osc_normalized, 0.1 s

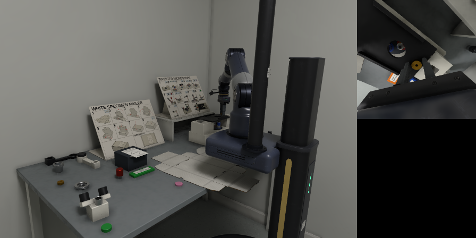R 477 -467 925, 0 0 -100, 79 -62 0, 32. Base. Camera -442 996 1265, 66 -72 -22, -74 -68 2

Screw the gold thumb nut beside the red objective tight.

[-0.003, 0.000, 0.002, 0.002, 0.002, 0.004, 0.50, 0.000, 0.000, 0.000]
